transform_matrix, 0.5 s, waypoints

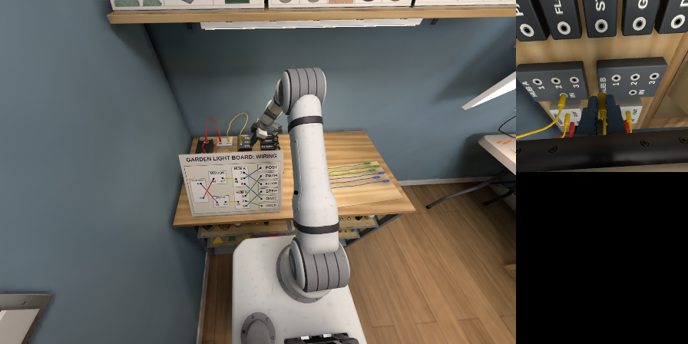R 677 127 119, 2 46 -89, -100 0 -2, 10. Base. Camera -2 144 772, 59 -4 -80, -7 -100 0
matrix: 0.009 -1.000 0.020 0.677 -0.888 0.001 0.460 0.127 -0.460 -0.022 -0.887 0.119; gripper: 0.010
base: 0.000 0.000 0.000

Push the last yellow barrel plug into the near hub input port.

matrix: -0.176 -0.978 0.112 0.616 -0.824 0.209 0.527 0.184 -0.539 0.001 -0.842 0.098; gripper: 0.000
